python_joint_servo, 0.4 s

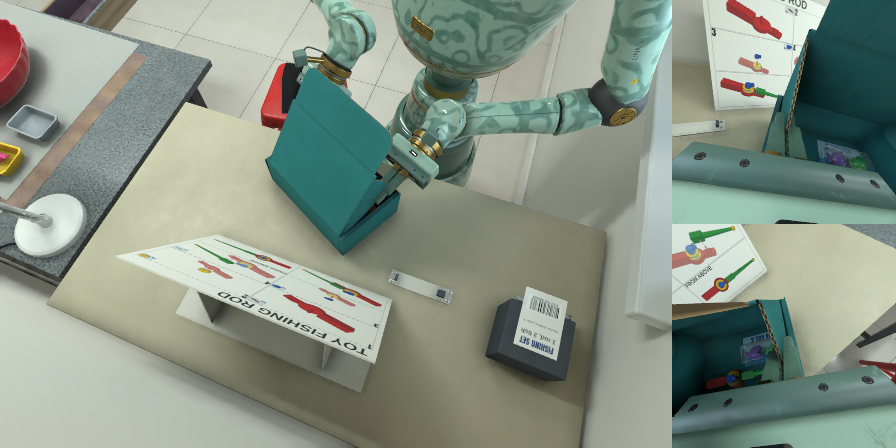R joints 25 21 -66 110 18 -97 100, 419 -55 911, 69 3 -72, 1 -100 -3, 2. L joints -10 23 -39 108 -51 -55 101, 405 176 903, 96 8 -28, 9 -100 3, 2. Torso joints 438. Base. Camera 670 422 1581, -22 -34 -92, -78 62 -4
right.servo_j([0.432, 0.359, -1.158, 1.917, 0.308, -1.701, 1.738])
right.gripper.move(0.002)
left.servo_j([-0.175, 0.401, -0.681, 1.877, -0.892, -0.959, 1.762])
left.gripper.move(0.002)
torso.move(0.438)
base.move(0.000, 0.000, 0.000)

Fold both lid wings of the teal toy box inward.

right.servo_j([0.434, 0.364, -1.160, 1.918, 0.315, -1.689, 1.732])
right.gripper.move(0.024)
left.servo_j([-0.171, 0.404, -0.685, 1.879, -0.878, -0.960, 1.743])
left.gripper.move(0.000)
